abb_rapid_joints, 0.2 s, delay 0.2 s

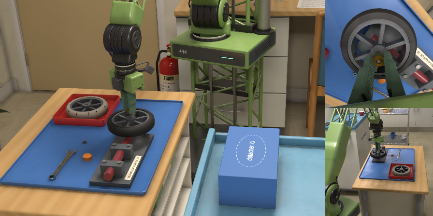R joints -8 40 106 0 34 -156, 825 105 854, 0 0 -100, 29 96 0, 18. Torso joints 576. Base. Camera 2039 1010 1600, -75 -49 -44, -52 85 -6
MoveAbsJ [-7.8,40.1,106.4,0.1,33.5,-155.7], vmax, fine, tool0;
g_MoveTo 18.3;
Set_torso [575.5];
Set_base [0.0,0.0,0.0];

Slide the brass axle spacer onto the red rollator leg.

MoveAbsJ [-7.8,40.5,106.6,0.2,33.0,-143.6], vmax, fine, tool0;
g_MoveTo 0.0;
